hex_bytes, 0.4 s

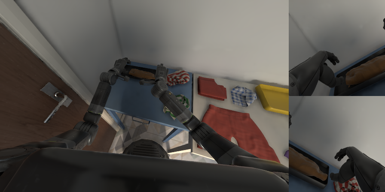R 101 493 511, 8 76 64, 20 -64 74, 50, tips 15 14 125, 24 79 125, 6 79 125, -10 40 66, -22 39 60. L -124 493 572, 25 76 60, -19 64 -74, 49, tips 15 -15 124, 24 -79 126, 6 -79 126, -10 -40 66, -21 -39 59. Base. Head 5 55. Camera 1373, 0 84 54, 100 0 0

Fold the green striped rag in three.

7D67F17BD7F48068047AB8008008008008008008008008008008008008008008008368077BB80B7FA8067BB80080080080080080080080080080080080080080080049D71F606800800
